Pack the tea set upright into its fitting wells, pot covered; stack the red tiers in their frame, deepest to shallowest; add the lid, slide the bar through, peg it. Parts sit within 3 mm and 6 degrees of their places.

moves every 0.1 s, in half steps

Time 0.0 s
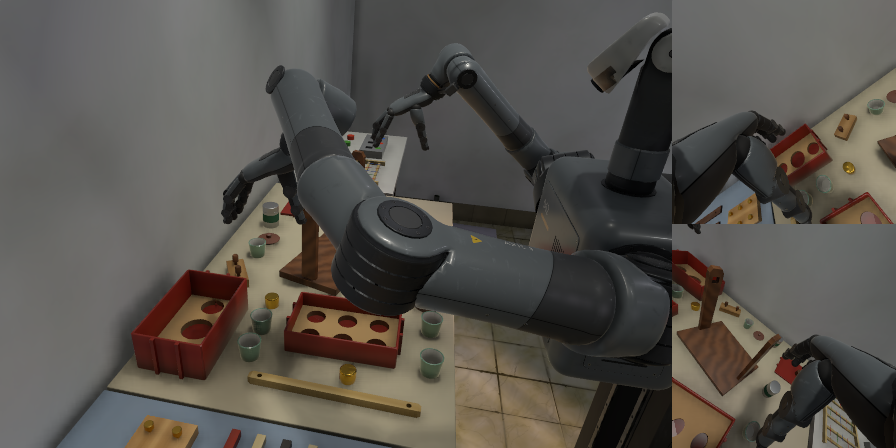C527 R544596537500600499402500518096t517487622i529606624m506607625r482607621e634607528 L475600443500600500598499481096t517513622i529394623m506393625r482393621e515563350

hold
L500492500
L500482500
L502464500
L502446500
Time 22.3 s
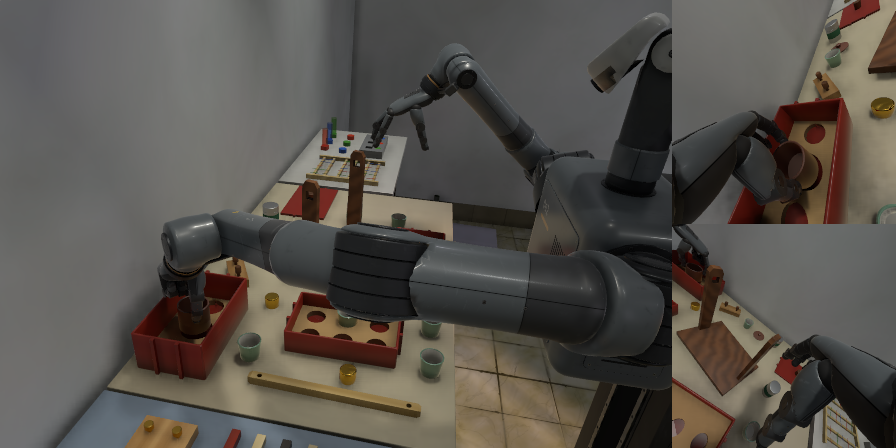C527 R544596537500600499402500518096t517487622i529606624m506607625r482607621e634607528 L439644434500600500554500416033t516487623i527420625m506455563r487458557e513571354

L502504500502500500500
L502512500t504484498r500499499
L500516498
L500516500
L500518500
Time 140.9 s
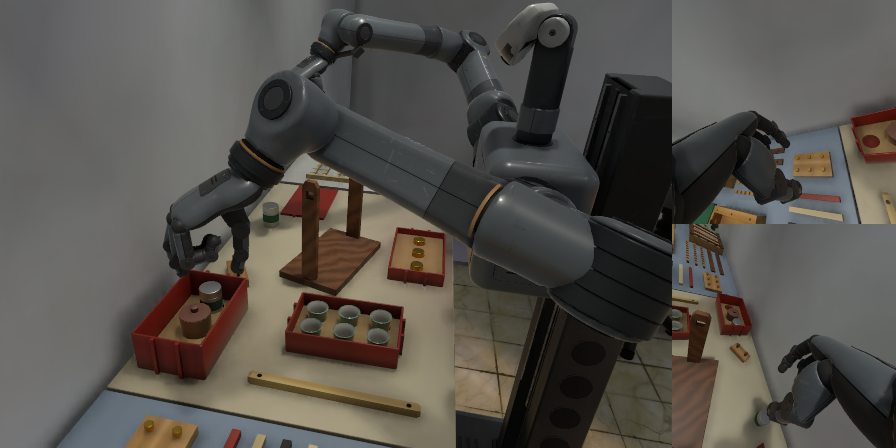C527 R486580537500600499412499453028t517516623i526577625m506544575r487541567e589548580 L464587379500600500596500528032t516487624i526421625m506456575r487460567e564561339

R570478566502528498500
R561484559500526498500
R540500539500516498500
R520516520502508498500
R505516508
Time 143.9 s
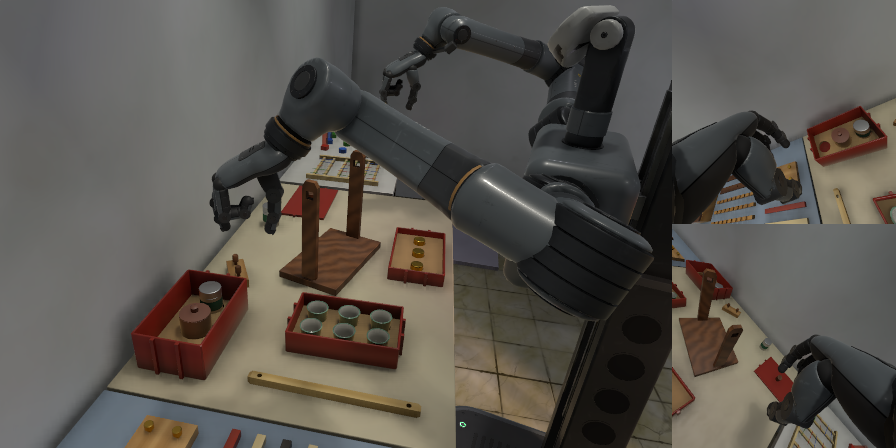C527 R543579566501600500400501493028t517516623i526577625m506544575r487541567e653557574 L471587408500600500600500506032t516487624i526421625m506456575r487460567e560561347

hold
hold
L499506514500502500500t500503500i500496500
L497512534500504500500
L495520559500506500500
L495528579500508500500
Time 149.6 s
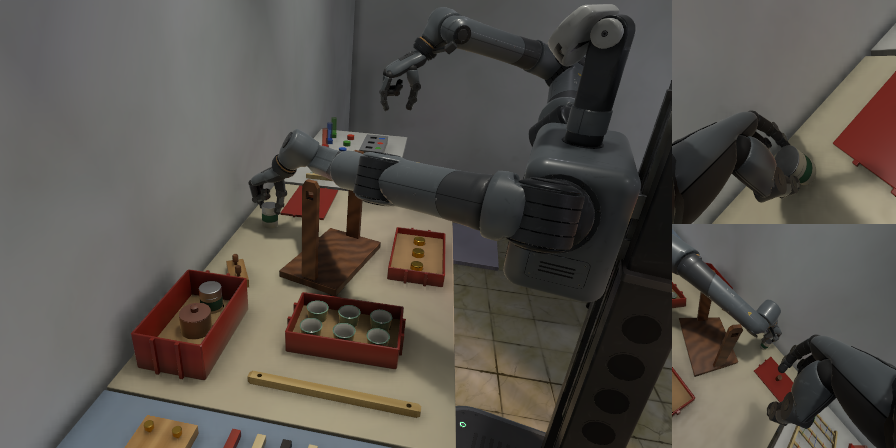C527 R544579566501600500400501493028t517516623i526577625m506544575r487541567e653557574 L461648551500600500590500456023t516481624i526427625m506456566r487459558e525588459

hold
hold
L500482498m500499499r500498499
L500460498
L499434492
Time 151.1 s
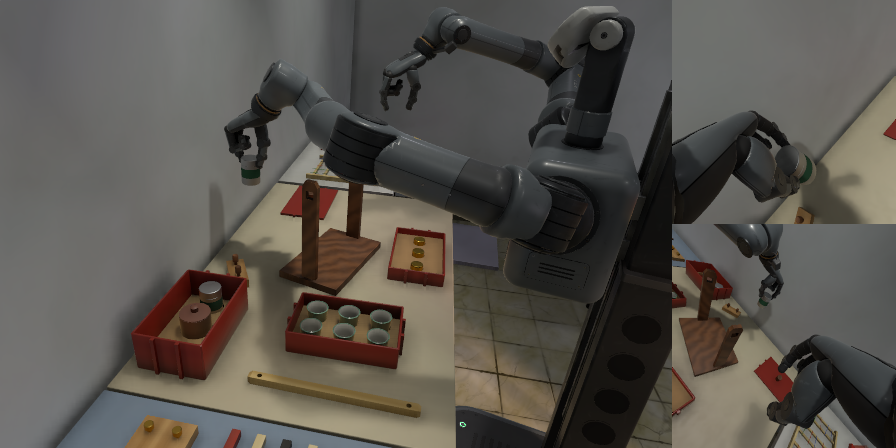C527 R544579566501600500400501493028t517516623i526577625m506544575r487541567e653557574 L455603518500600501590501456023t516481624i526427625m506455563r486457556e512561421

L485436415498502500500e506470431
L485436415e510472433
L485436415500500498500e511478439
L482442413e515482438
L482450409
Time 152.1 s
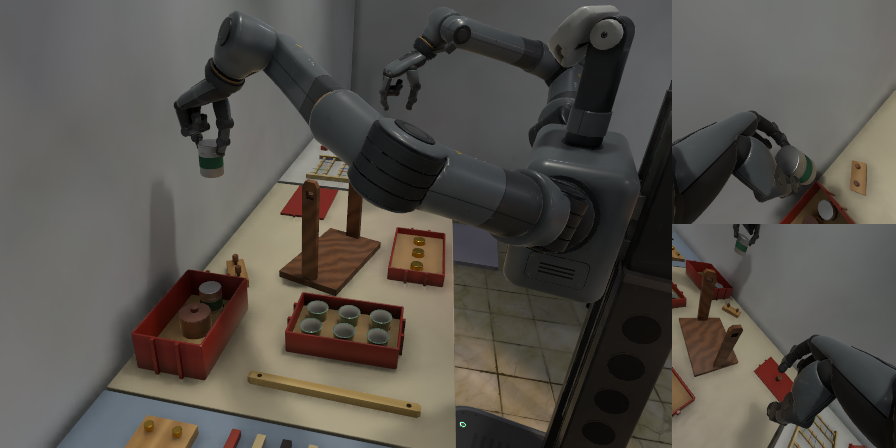C527 R544579566501600500400501493028t517516623i526577625m506544575r487541567e653557574 L445577467500600501589500455023t516481624i526427625m506455563r486457556e520553385

L481496397
L481504397
L481510397
L481524401
L484542409t504486498
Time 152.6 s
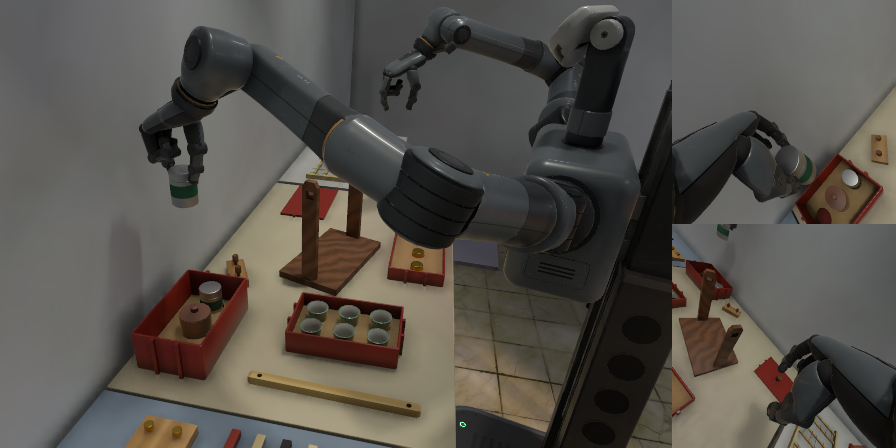C527 R544579566501600500400501493028t517516623i526577625m506544575r487541567e653557574 L439580439500600501589501454023t516481624i526427625m506455563r486457556e528557370

L485562421
L488578435
L492590451e522510474
L493596462
L493598470
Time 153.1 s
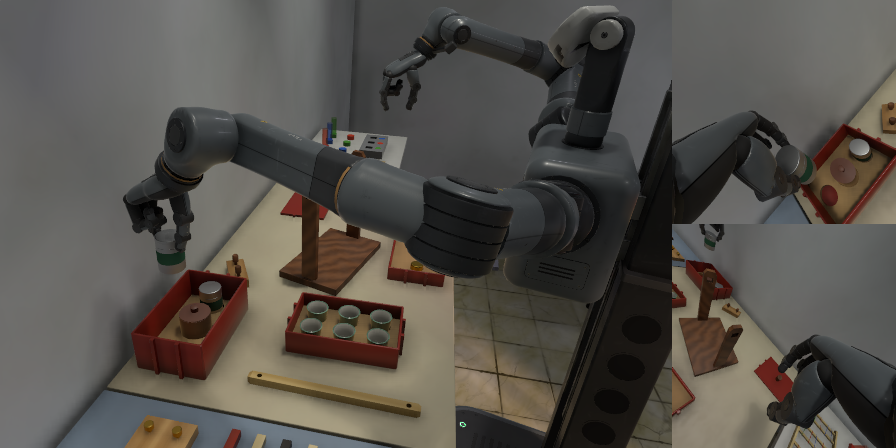C527 R544579566501600500400501493028t517516623i526577625m506544575r487541567e653557574 L436605421500600501589501455023t518480624i526426625m506455563r486457556e534561361

L496602474t502487497
L496602480500502500500
L497600484
L499598490
L499592494
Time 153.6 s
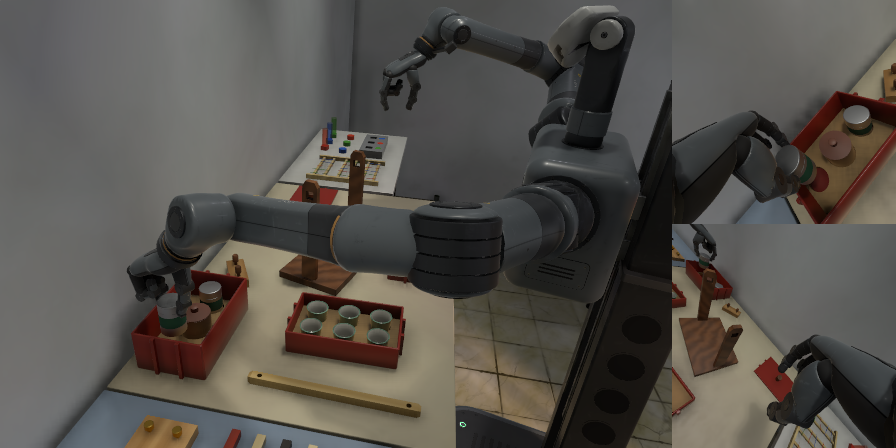C527 R544579566501600500400501493028t517516623i526577625m506544575r487541567e653557574 L435633416500600501589500454023t517480623i526426625m506455563r486457556e534566360

L500570498
L500546500
L500520500
hold
Lt501487498
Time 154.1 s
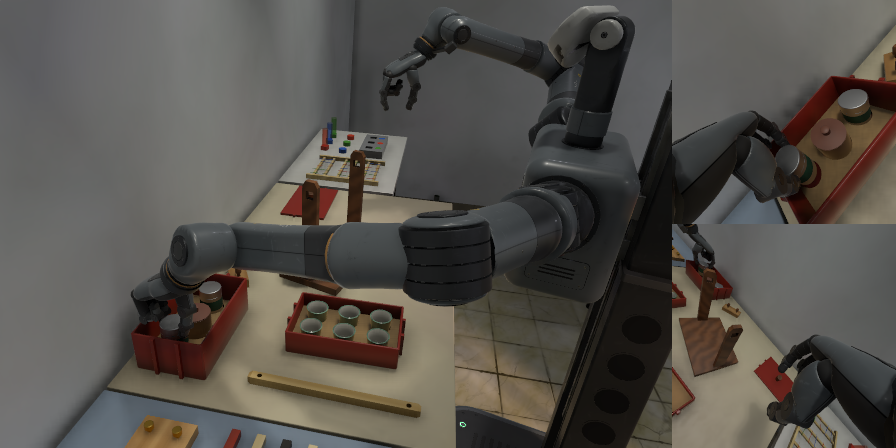C527 R544579566501600500400501493028t517516623i526577625m506544575r487541567e653557574 L435641416500600501589501454023t517480623i526426625m506455563r486457556e532569360

hold
hold
L502506500498500500500
L504512502
L504516502
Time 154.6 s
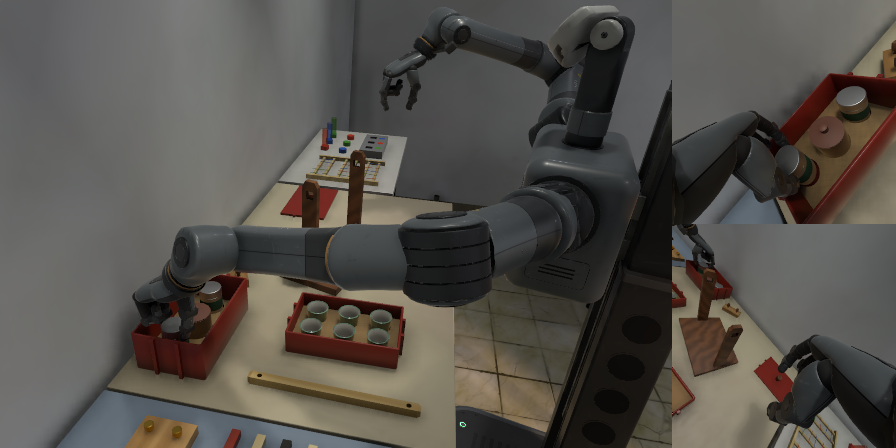C527 R544579566501600500400501493028t517516623i526577625m506544575r487541567e653557574 L436643416500600500589500454023t516480623i526426625m506455563r486457556e532570360

L502518500e494500505
L500518500e496498504
L500516500
hold
hold
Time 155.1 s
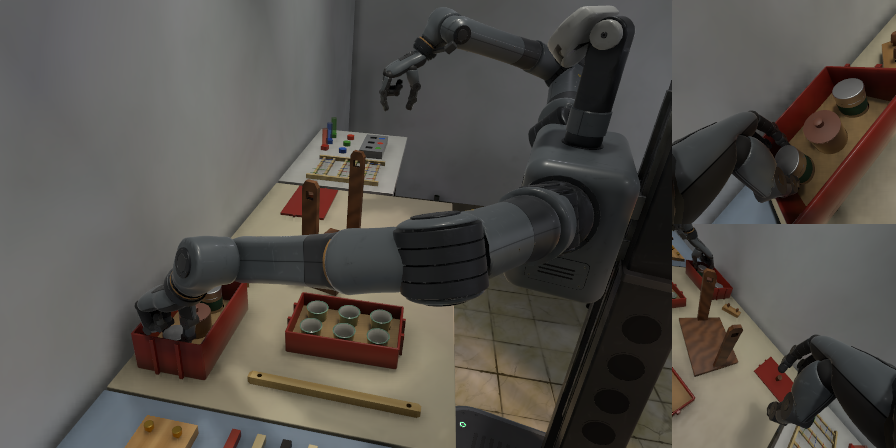C527 R544579566501600500400501493028t517516623i526577625m506544575r487541567e653557574 L436647416500600500589500454023t516480623i526426625m506455563r486457556e531570361

hold
hold
L500500500
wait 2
L500498500t502490498i499510498
L500496500t501497500i500503500
Lt500501500i500499500
Lt500501500i500499500
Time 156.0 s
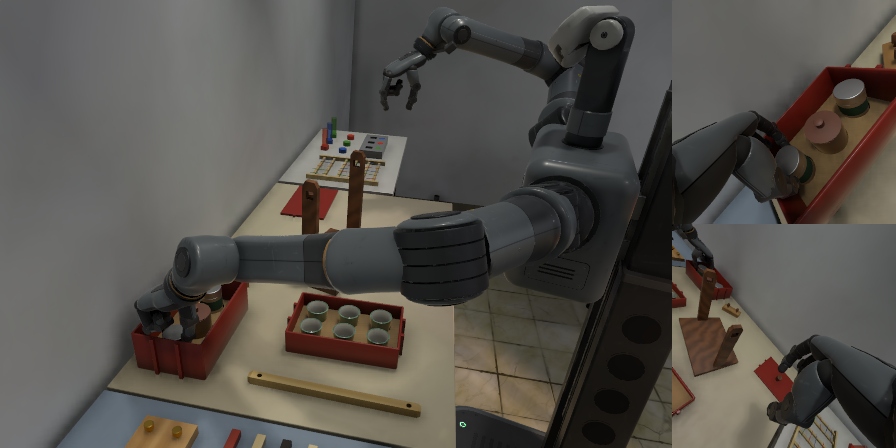C527 R544579566501600500400501493028t517516623i526577625m506544575r487541567e653557574 L436647416500600500589500454024t516481623i526426625m506455563r486457556e531570361

Lt500502500i500498500
Lt500502500i500498500
Lt500504500i500496500
Lt500504500i500498500m500500501r500501501
L502492500m500501505r500501505
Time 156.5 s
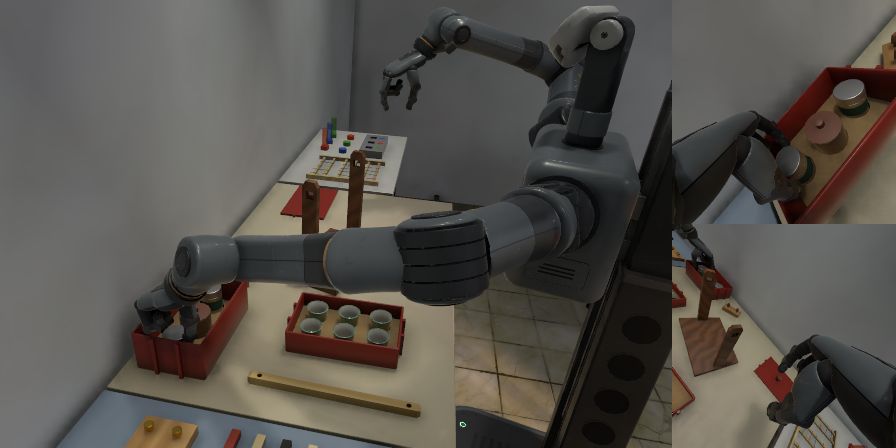C527 R544579566501600500400501493028t517516623i526577625m506544575r487541567e653557574 L436647416500600500589500454031t516486624i526422625m506455564r486457557e531570361

L502482500m500502507r500501505
L502470500i500499500m500502507r500501505
L502462500t501500500m500500506r500501505
L500464502m500499505r500501505
L500474500r500501504
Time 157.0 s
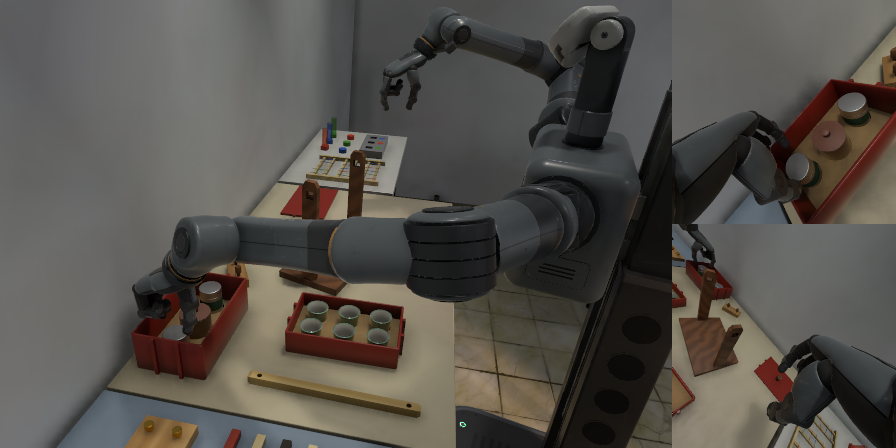C527 R544579566501600500400501493028t517516623i526577625m506544575r487541567e653557574 L436639416500600500589500454031t517487624i526421625m506456573r487459564e533568360

L500486500
hold
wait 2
Lt500501500i500499500m500500501
Lt500506501i501492502m500499512
Lt500515500i501486501m500490531
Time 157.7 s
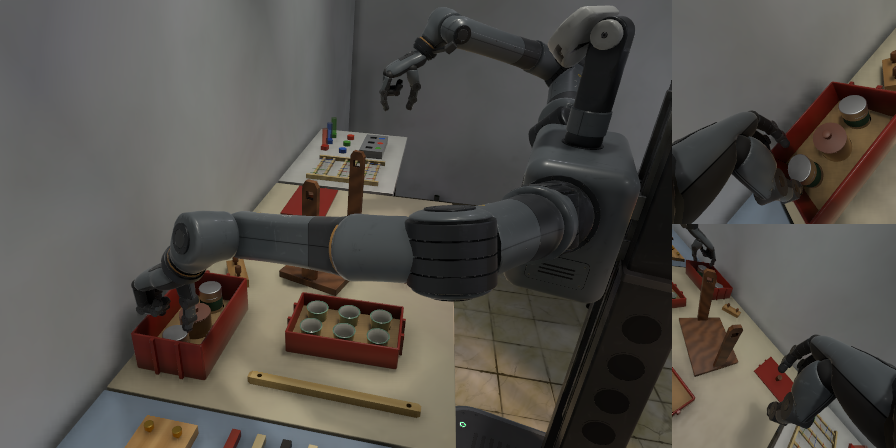C527 R544579566501600500400501493028t517516623i526577625m506544575r487541567e653557574 L436637416500600500589500454032t517487624i527420625m506456576r487460566e533568360

Lt500519500i502478499m500462546
Lt500519498i502481497m500441536
Lt500513497m500456518
Lt500506498m500474501
Lt500503499m500488499
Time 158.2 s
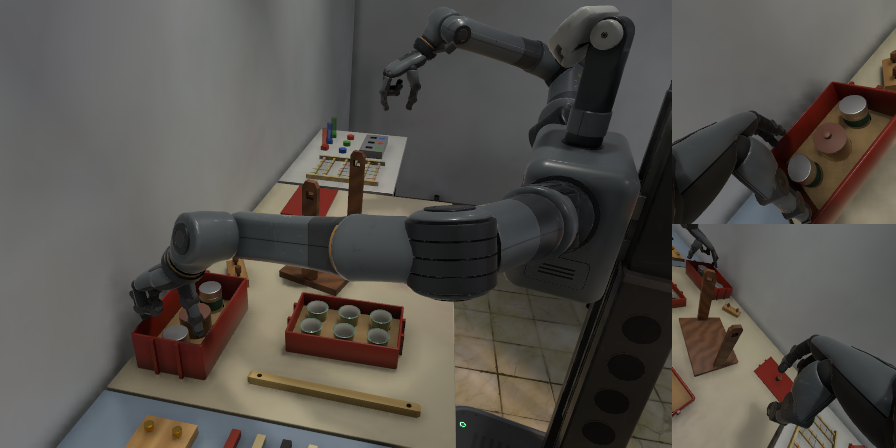C527 R544579566501600500400501493028t517516623i526577625m506544575r487541567e653557574 L436637416500600500589500454096t517512622i529394624m506401625r487460566e533568360

hold
hold
hold
L502500500498506500500t500489502i500504501m500505500
L502500502498514500500t500483502i499509501m500511500
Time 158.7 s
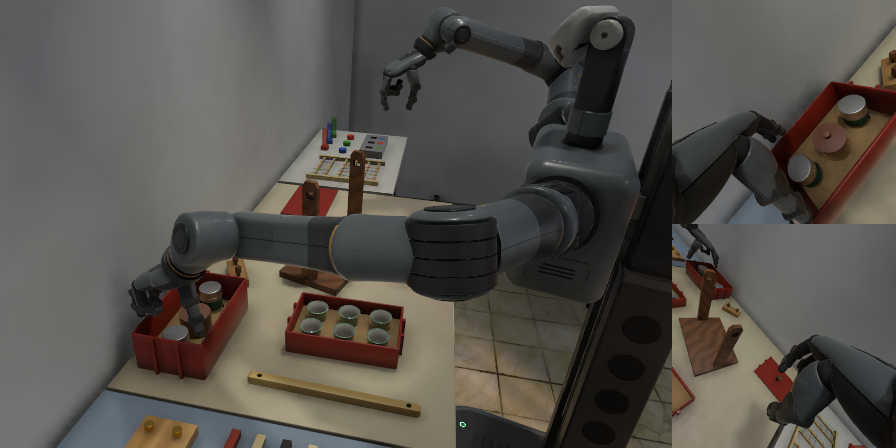C527 R544579566501600500400501493028t517516623i526577625m506544575r487541567e653557574 L436637416500600499588500452096t517511622i529395624m506394625r487460566e533568360

L505498506498522500500t500483501i499511501m500512500
L507498507496528498500t500488500i499512500m500512500
L509498507496534496500t500489500i499512500m500512500
L509498507496536498500t500487500i499511500m500512500
L509498507496536498500t500484500i499512500m500512500
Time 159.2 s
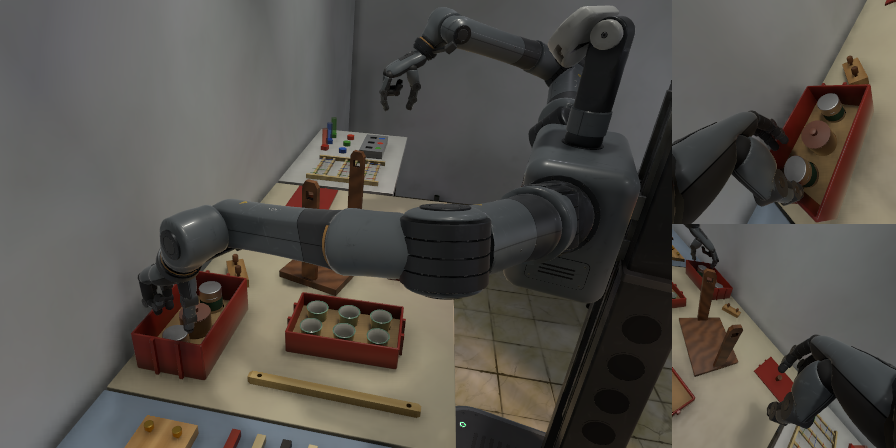C527 R544579566501600500400501493028t517516623i526577625m506544575r487541567e653557574 L438637418500600496571497430057t517488624i527414625m506414625r487460566e531568361

L509498507496536496500t500487500i499512500m500512500
L509498507494536497500t500491500i499512500m500512500
L509498507494538499500t500499500i499511500m500511500
L509496507496538498500t500498500i499506500m500505500
L511498507496536496500t500501500i500501500m500501500e485500517
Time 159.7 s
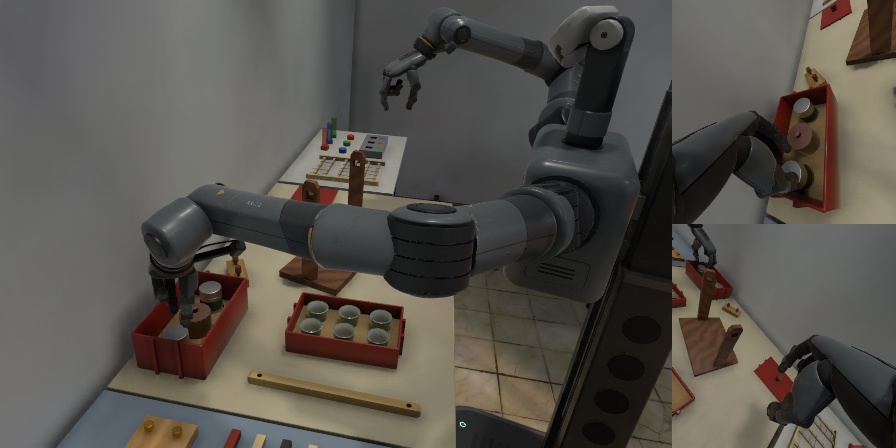C527 R544579566501600500400501493028t517516623i526577625m506544575r487541567e653557574 L440636420500600491542492410028t517476624i525431625m506430625r487460566e528570365

L509498507494536497500t500495499i500502499m500502499r500500499
L507496507494536499500t500499500i500501500m500502500r500500501
L509500507496536498500t500497499i500503499m500502499r500500499
L511500507496536498500t501494498i500504499m500503499r500500498
L511498507496536496500t500501500i500500501m500501500r500500501
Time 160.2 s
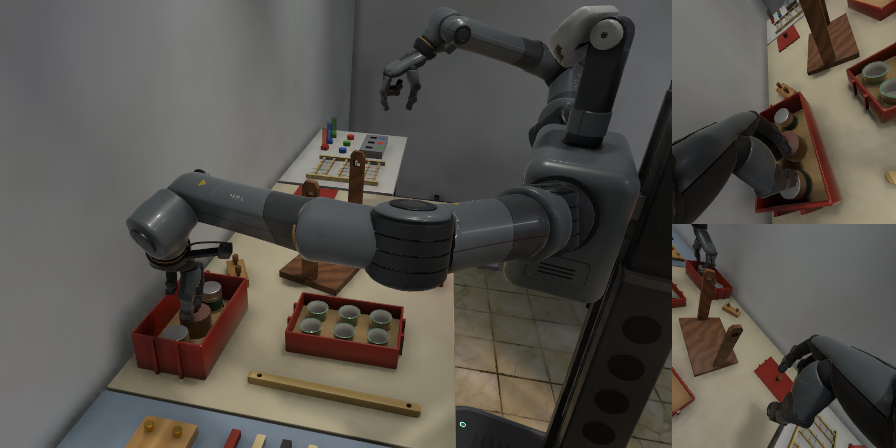C527 R544579566501600500400501493028t517516623i526577625m506544575r487541567e653557574 L443636422497599487508487401021t517471623i525434624m506433624r487460566e523571370

L509496507494536497500i500498501m500500501r500500501
L509498507494536499500
L509498507496534498500
L509498507496536496500
L509498507494536499500
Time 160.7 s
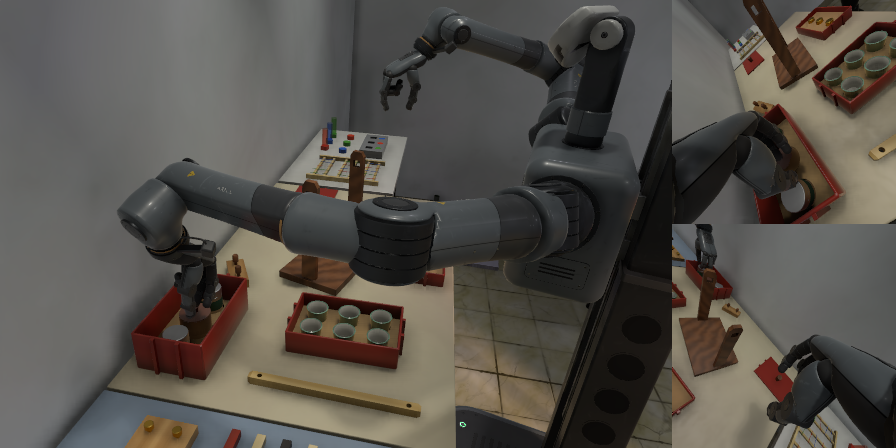C527 R544579566501600500400501493028t517516623i526577625m506544575r487541567e653557574 L445635424495599484473483405025t517474623i525432625m506433625r487460567e519574376

L509498507496536502500e490494519
L511498507496536502500e493496515
L513496507496536504500e495500508
L511500507496536504500e497500508
L508498505498536504500
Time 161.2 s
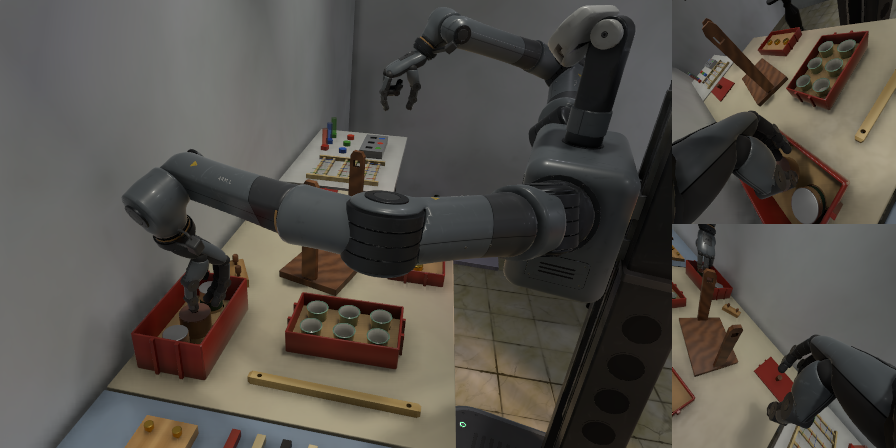C527 R544579566501600500400501493028t517516623i526577625m506544575r487541567e653557574 L448635426485598484443479421025t517474623i525432625m506433625r487460567e517573379

L510498505498536504500
L511498507496536504500
L511498507496536504500
L511498507496536504500
L510498505496536504500
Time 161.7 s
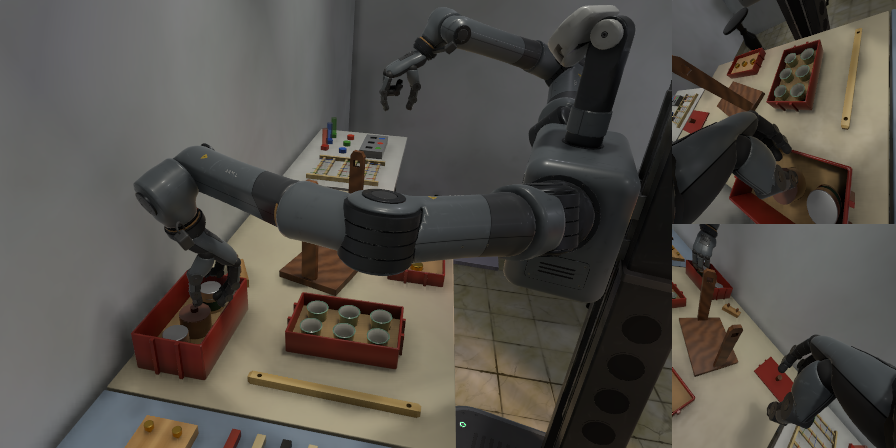C527 R544579566501600500400501493028t517516623i526577625m506544575r487541567e653557574 L450634427477597488422474443025t517474623i525432625m506433625r487460567e516573381

L510498505498536504500
L510498505498536504500
L508498505496536504500e500490504
L508498505496536504500
L511498507498536504500
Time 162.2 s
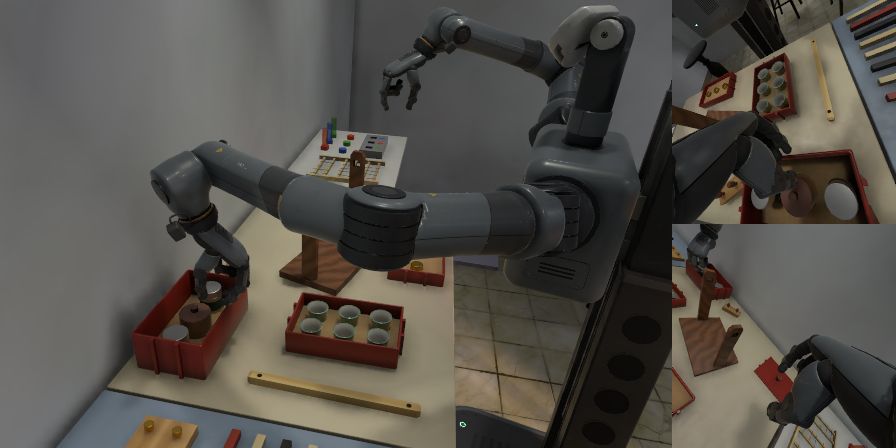C527 R544579566501600500400501493028t517516623i526577625m506544575r487541567e653557574 L453634429469595496408469477025t517474623i525432625m506433625r487460567e516572381

L510500505498534504500
L508500503496536504500
L506500503496536502500
L506502503496534502500
L506504503498530504500
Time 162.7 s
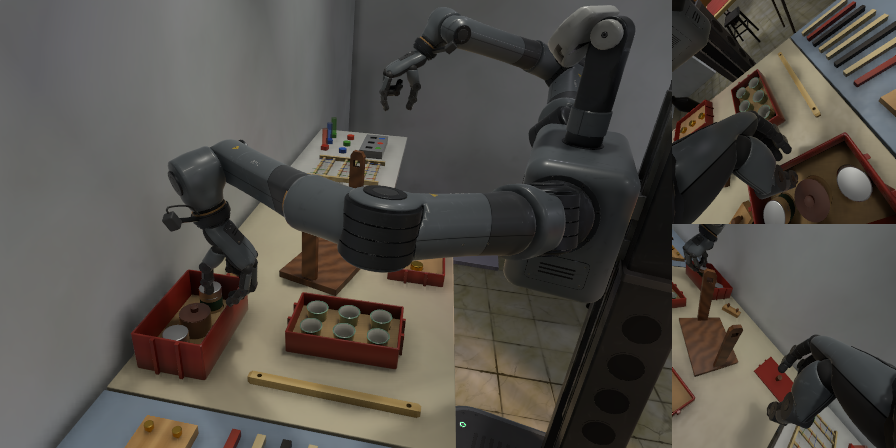C527 R544579566501600500400501493028t517516623i526577625m506544575r487541567e653557574 L455634431466594505407466510025t517474623i525432625m506433625r487460567e516572381

L506512503498520502500
L506520503500510502500
hold
L500504500500500500500
L500500500
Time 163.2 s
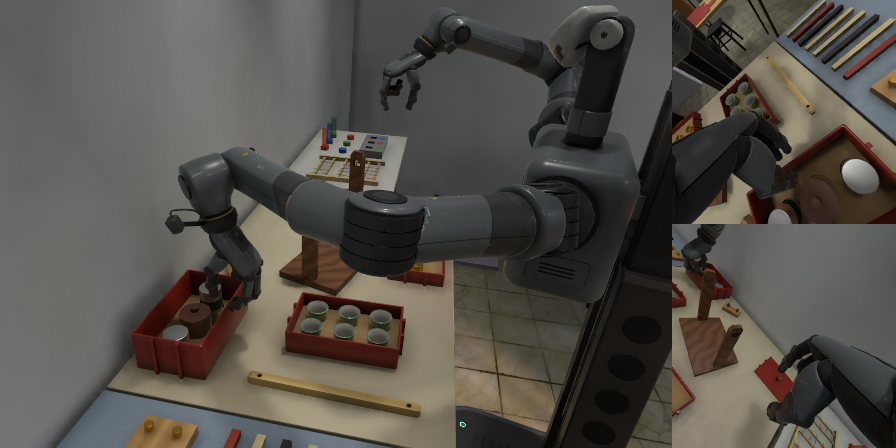C527 R544579566501600500400501493028t517516623i526577625m506544575r487541567e653557574 L456637432465593508409464520025t517474623i525432625m506433625r487460567e517573380

hold
hold
L500512500
L500526500498500500500
L500536500
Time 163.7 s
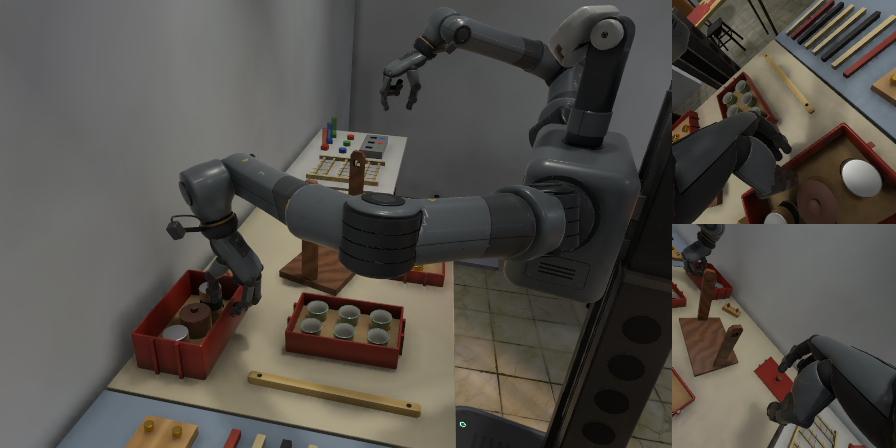C527 R544579566501600500400501493028t517516623i526577625m506544575r487541567e653557574 L456641432465594507409465520025t517474623i525432625m506433625r487460567e516574380

L500538502t500498500i500504500m500503500
L500534500t500495500i499506500m500505500
L500528498m500505500e500500502
L500516500t500496500i499506500m500505500e500496502
Lt500497500i499506500m500505500
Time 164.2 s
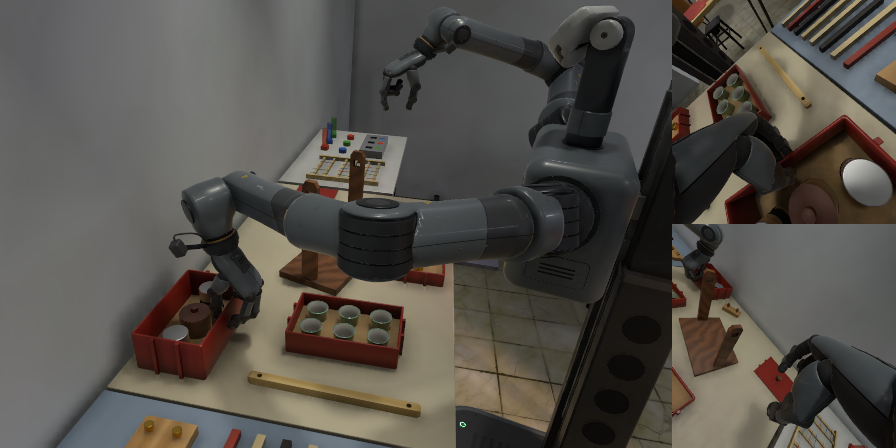C527 R544579566501600500400501493028t517516623i526577625m506544575r487541567e653557574 L456648432465594507409465520013t517469623i525439625m506439625r487460567e516576381

Lt500497501i499506500m500505500
Lt500496500i499507499m500506499
Lt500495500i500501499m500506500
Lt500494499m500500499
Lt500499499i500502499m500501499
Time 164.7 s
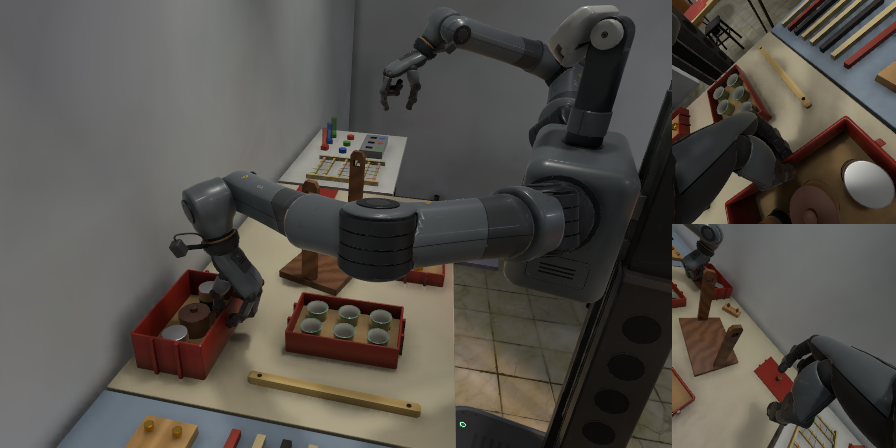C527 R544579566501600500400501493028t517516623i526577625m506544575r487541567e653557574 L456648432465594507409465520005t517465624i524443625m506444625r487460567e516576381

Lt501490497i499508498m500506497r500500499
Lt502481493i499513496m500511495r500500497
Lt503475489i499516494m500514493
Lr500500497
Lr500500497
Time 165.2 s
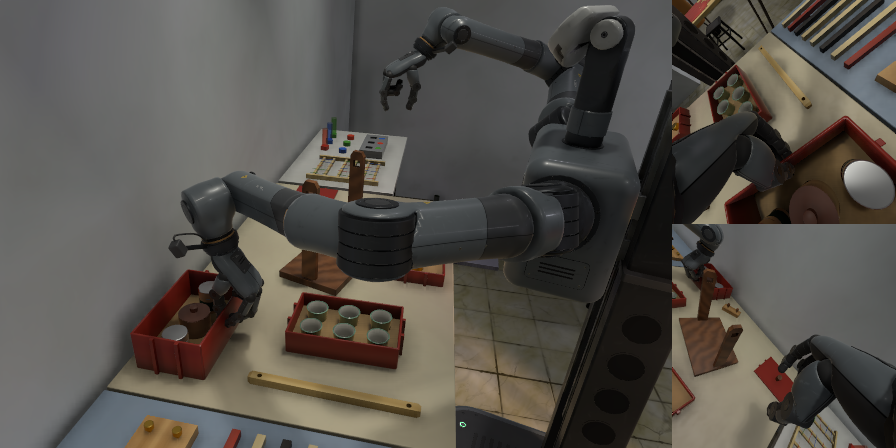C527 R544579566501600500400501493028t517516623i526577625m506544575r487541567e653557574 L456648432466594507408465520001t517463623i524445625m506445624r487460563e516576381

Lr500500497
Lr500500497
R502500502 L500496500
R507502513 L500482500r500499497
R515504529 L500460500
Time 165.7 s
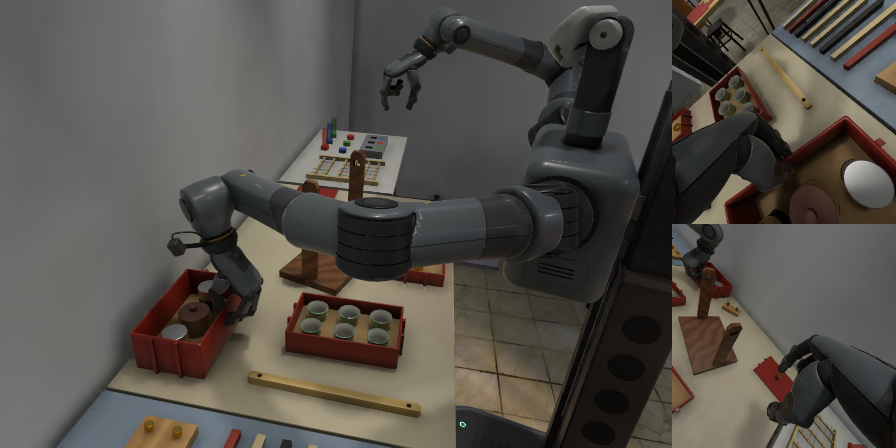C527 R544579568501600500400501493028t517516623i526577625m506544575r487541567e654557574 L456646432467594507408466520001t517463623i524445625m506445624r487459559e515576381

R527504552 L502430502
R536506571 L504404502r500499498
R541510583 L502396500
R542510589 L500402500
R540512585 L500424500
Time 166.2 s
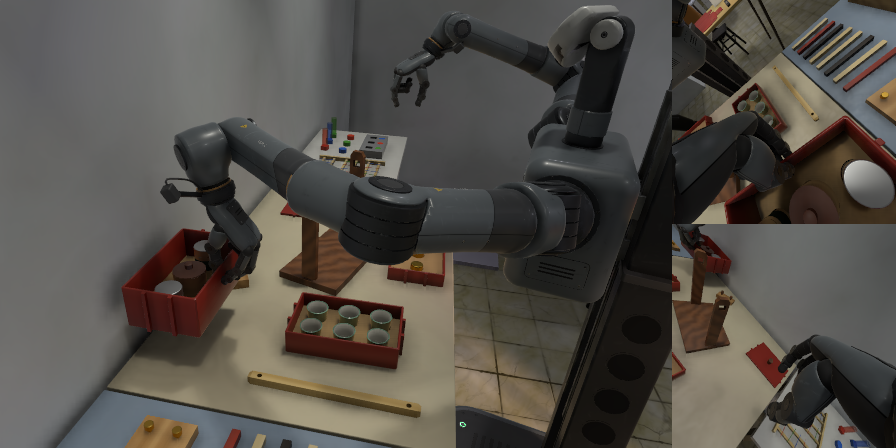C527 R554582589500600499400500493028t517516623i526577625m506544575r487541567e659561573 L456622432466594507408465520001t517463623i524445625m506445624r487458556e517569381

R536514573 L500450500
R524520548 L500474500
R512526521
R505516506
R502504500 L502498500500500504500
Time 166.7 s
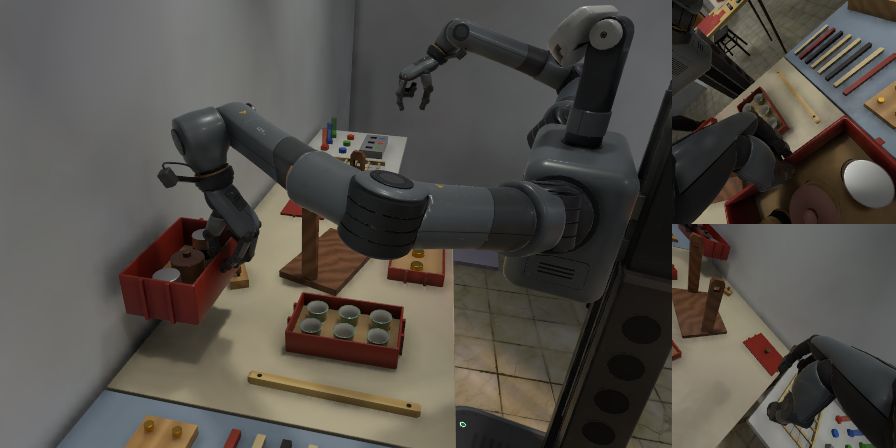C527 R558587598501600500400501493028t517516623i526577625m506544575r487541567e662563572 L456618432466594507408466520001t517463623i524445625m506445624r486458556e517568381

hold
hold
hold
L502494500502500504500
Le504492498 B500500505
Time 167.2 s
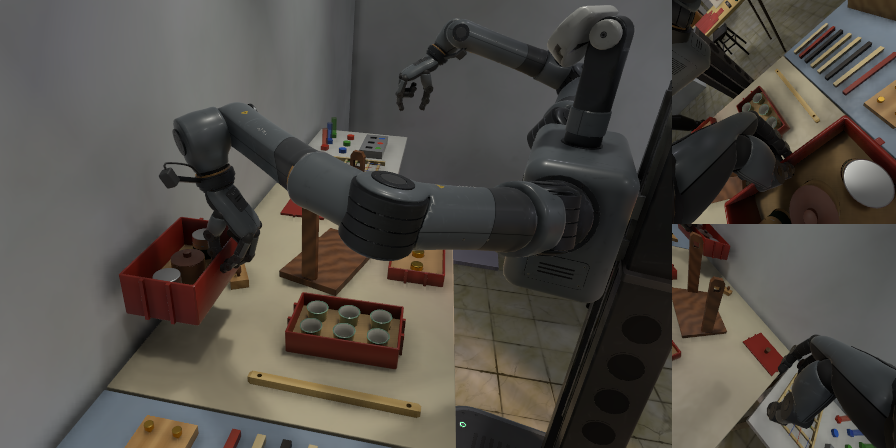C527 R558587598501600500400501493028t517516623i526577625m506544575r487541567e662563572 L456618432465594508409465520001t517463623i524445625m506445624r486458556e517568381

B500500519
R500500500 L502496498 B500500538
R498498496 L499498494 B500500553
R495498494 L499498492 B500500558
B500500554
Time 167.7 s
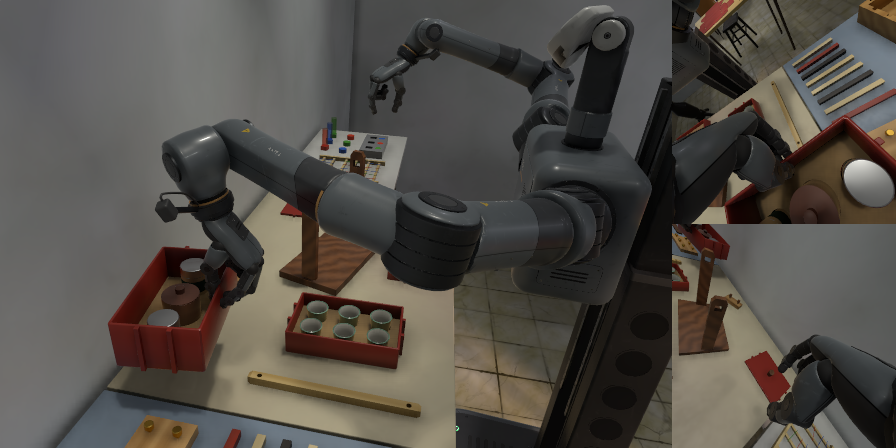C527 R537587587501600500402501479028t517516623i526577625m506544575r487541567e644563576 L460618407465594503407465506001t517463623i524445625m506445624r486458556e529567366

B500500541
R506500505 B500500522
L503494508
R505500506 L501494508
hold
